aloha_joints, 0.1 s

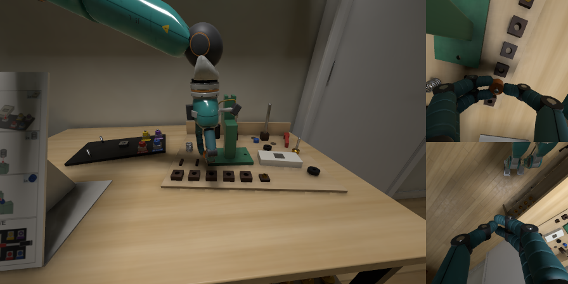R joints 99 92 -53 126 119 -102 -28, 332 -273 336, 0 1 -100, 0 100 1, 0, tips 0 -7 145, 12 3 146, -12 3 146. L joints 90 74 -91 115 -93 67 -69, 420 254 71, 1 -1 -100, -64 -77 0, 14, tips 0 17 129, 12 -14 131, -12 -13 130. Torso joints 465. Base. Head 37 26. Camera 181 55 264, 72 54 -44, 60 -80 0
[1.567, 1.290, -1.597, 2.002, -1.625, 1.164, -1.208, 0.11, 0.000, 0.017, 0.129, 0.012, -0.014, 0.131, -0.012, -0.013, 0.130, 1.720, 1.600, -0.931, 2.194, 2.071, -1.778, -0.484, 0.00, 0.000, -0.007, 0.145, 0.012, 0.003, 0.146, -0.012, 0.003, 0.146, 0.465, 0.000, 0.000, 0.000, 0.644, 0.454]

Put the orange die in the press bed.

[1.545, 1.422, -1.608, 2.005, -1.585, 1.148, -1.304, 0.00, 0.000, 0.015, 0.127, 0.012, -0.010, 0.129, -0.012, -0.011, 0.129, 1.721, 1.600, -0.930, 2.194, 2.072, -1.779, -0.483, 0.00, 0.000, -0.006, 0.145, 0.012, 0.002, 0.146, -0.012, 0.002, 0.146, 0.465, 0.000, 0.000, 0.000, 0.644, 0.454]
